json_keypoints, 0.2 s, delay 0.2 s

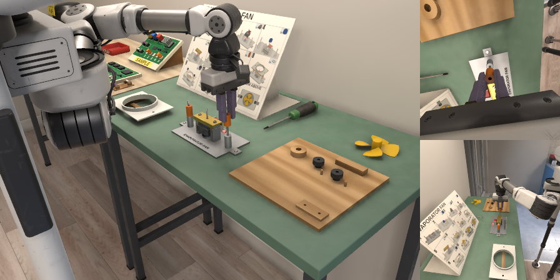R 591 30 88, 0 0 -100, -100 -6 0, 17. Base. Camera 96 -648 483, 48 73 -48, 82 -57 -6
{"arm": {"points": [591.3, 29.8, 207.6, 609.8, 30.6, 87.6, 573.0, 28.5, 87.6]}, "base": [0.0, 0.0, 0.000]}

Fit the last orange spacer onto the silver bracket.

{"arm": {"points": [591.2, 29.9, 197.0, 606.8, 30.6, 77.0, 576.0, 28.8, 77.0]}}
